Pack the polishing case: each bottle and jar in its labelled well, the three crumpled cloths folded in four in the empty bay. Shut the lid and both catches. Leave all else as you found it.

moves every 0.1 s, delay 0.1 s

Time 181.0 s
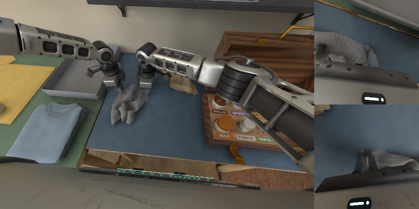C558 R484620344494600501493501400011e545553301 L452620346507600500503500600011e404526305 E505558

R500504500499500501494 L499502500500500500494
R500504500499500501494 L499502500500500500494
R501503500
hold
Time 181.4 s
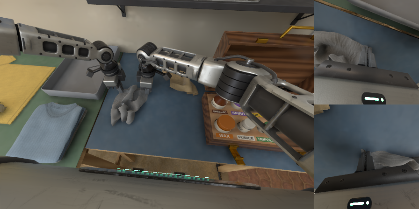C558 R484620344493600501493500400002e545553301 L452620346507600500503500600002e404526305 E505558

hold
hold
hold
hold
R500504500
hold
hold
R501503500
L500503500
hold
L499502500
R500504500
hold
hold
R501503500
hold
hold
hold
R500504500
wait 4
R501503500 L500503500
hold
L499502500
R500504500
hold
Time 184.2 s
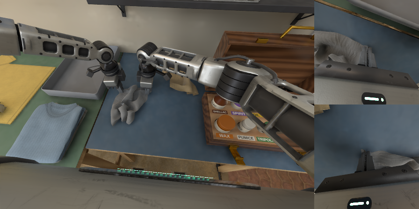C558 R484620344493600501493500400002e545553301 L452620346507600500503500600002e404526305 E505558

hold
hold
R501503500
hold
hold
R500504500
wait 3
R501503500
hold
hold
R500504500
hold
hold
R501503500
hold
hold
R500504500
hold
L499501500
hold
hold
L500501500
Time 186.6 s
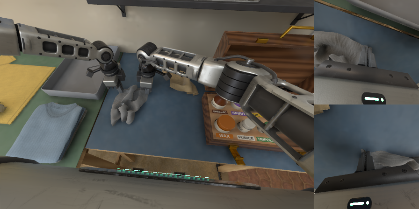C558 R484620344493600501493500400002e545553301 L452620346507600500503500600002e404526305 E505558

hold
R501502499 L500500500
R501499498 L500497499
R502494497 L499492498500501500500
R503486496 L499486498500502500500
R505480495500501500500 L499481497499502500500
